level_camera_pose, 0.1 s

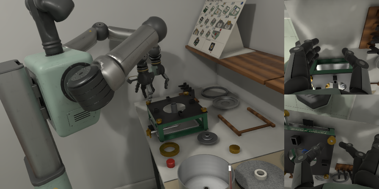R -55 499 1150, 0 100 0, -40 0 92, 38, tips 0 -29 144, 23 102 129, 0 27 146, -23 100 131. L 22 518 1315, 0 100 1, 100 0 5, 59, tips 0 38 148, 23 -42 150, 0 -38 150, -23 -44 150. Base. Camera 1448, -7 38 92, 99 17 0
R486625537500600500460500592038t500500500i500500500m500500500r500500500 L505629579500600501600500505059t500500500i500500500m500500500r500500500 B500500500

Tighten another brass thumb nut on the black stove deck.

R486625537500600500460500592039r500502498 L505629579500600501600500505124t500535497i500441481m500464496r500447484
